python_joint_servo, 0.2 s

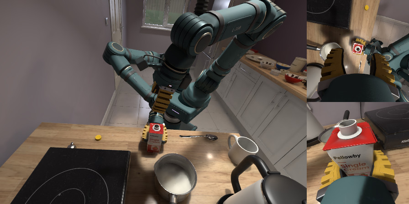R joints 4 70 44 122 7 -61 115, 502 200 54, 72 63 -31, 66 -75 0, 52. L joints 17 14 24 93 -12 70 146, 532 208 279, 10 -26 -96, -69 -71 13, 60. Torso joints 102. Camera 807 422 511, -63 -52 -58, -69 72 10
right.servo_j([0.065, 1.217, 0.763, 2.137, 0.127, -1.058, 2.010])
right.gripper.move(0.052)
left.servo_j([0.290, 0.250, 0.414, 1.617, -0.207, 1.215, 2.544])
left.gripper.move(0.060)
torso.move(0.102)

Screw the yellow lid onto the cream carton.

right.gripper.move(0.043)
left.servo_j([0.160, 0.362, 0.411, 1.560, -0.347, 1.188, 2.650])
left.gripper.move(0.056)
